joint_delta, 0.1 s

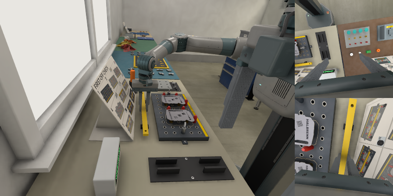R joints 91 25 -100 81 -88 80 -34, 689 -130 15, 0 0 -100, 100 0 0, 23. L joints 123 58 -101 92 108 -107 35, 571 431 312, 0 0 -100, 0 100 0, 128. Torso joints 686. Base. Camera 746 580 485, -9 -87 -49, -100 7 6

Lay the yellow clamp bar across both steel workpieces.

R538512517531525536515477 L501501500502500500501500
